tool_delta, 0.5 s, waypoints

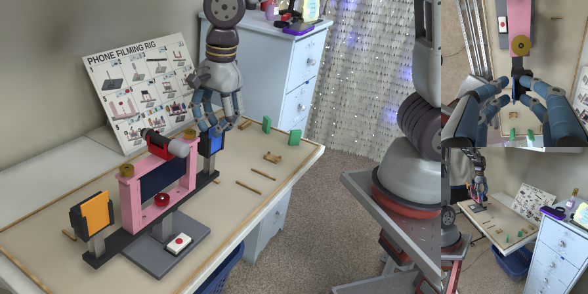R 17 372 695, 0 100 1, -81 0 59, 17, tips 19 -16 147, 18 16 147, -18 16 147, -18 -16 147. Base. Camera 1429, 4 52 85, 100 -7 0

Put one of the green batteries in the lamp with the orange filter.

R467500479500500493531t500483500i500516500m500516500r500483500 B500500500
